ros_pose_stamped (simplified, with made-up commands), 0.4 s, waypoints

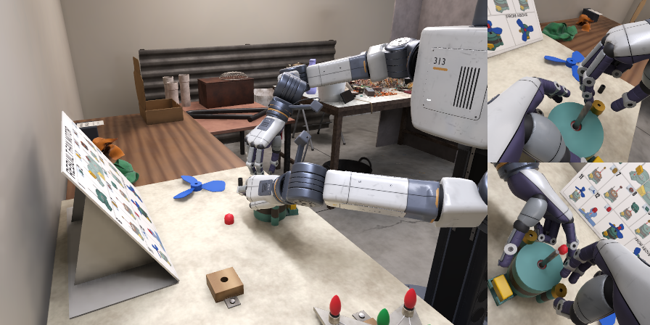R 565 -156 98, 0 1 -100, 95 32 0, 28, tips 15 26 124, 24 68 125, 6 68 126, -10 40 66, -21 39 60. L 584 -104 66, -49 -62 -61, -78 62 0, 96, tips 15 11 123, 24 -104 125, 6 -104 125, -10 -40 66, -21 -39 60. Base. Camera 942 578 462, -36 -85 -38, -92 40 -2
right_pose: {position: {x: 0.5649, y: -0.1559, z: 0.0984}, orientation: {x: -0.582, y: -0.813, z: -0.003, w: 0.002}}
right_gripper: {position: 0.0276}
right_thumb: {thumb_x: 0.0152, thumb_y: 0.0256, thumb_z: 0.1244}
right_index: {index_x: 0.0236, index_y: 0.0684, index_z: 0.1254}
right_middle: {middle_x: 0.0061, middle_y: 0.0681, middle_z: 0.1257}
right_ring: {ring_x: -0.0097, ring_y: 0.0401, ring_z: 0.0661}
right_little: {little_x: -0.0211, little_y: 0.0392, little_z: 0.0599}
left_pose: {position: {x: 0.5837, y: -0.1035, z: 0.0658}, orientation: {x: 0.390, y: -0.809, z: 0.189, w: 0.396}}
left_gripper: {position: 0.0960}
left_thumb: {thumb_x: 0.0153, thumb_y: 0.0106, thumb_z: 0.1233}
left_index: {index_x: 0.0240, index_y: -0.1038, index_z: 0.1247}
left_middle: {middle_x: 0.0059, middle_y: -0.1041, middle_z: 0.1250}
left_ring: {ring_x: -0.0095, ring_y: -0.0401, ring_z: 0.0656}
left_little: {little_x: -0.0215, little_y: -0.0393, little_z: 0.0599}
base: {forward: 0.0000, left: 0.0000, turn_left: 0.000}

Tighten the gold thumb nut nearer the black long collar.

right_pose: {position: {x: 0.5646, y: -0.1564, z: 0.0979}, orientation: {x: -0.582, y: -0.813, z: -0.003, w: -0.001}}
right_gripper: {position: 0.0277}
right_thumb: {thumb_x: 0.0154, thumb_y: 0.0254, thumb_z: 0.1245}
right_index: {index_x: 0.0235, index_y: 0.0680, index_z: 0.1255}
right_middle: {middle_x: 0.0061, middle_y: 0.0683, middle_z: 0.1258}
right_little: {little_x: -0.0212, little_y: 0.0393, little_z: 0.0593}
left_pose: {position: {x: 0.5807, y: -0.1065, z: 0.0631}, orientation: {x: 0.389, y: -0.810, z: 0.190, w: 0.395}}
left_index: {index_x: 0.0239, index_y: -0.1037, index_z: 0.1245}
left_middle: {middle_x: 0.0059, middle_y: -0.1045, middle_z: 0.1248}
left_ring: {ring_x: -0.0094, ring_y: -0.0401, ring_z: 0.0676}
left_little: {little_x: -0.0213, little_y: -0.0393, little_z: 0.0600}
base: {forward: 0.0001, left: 0.0000, turn_left: 0.000}
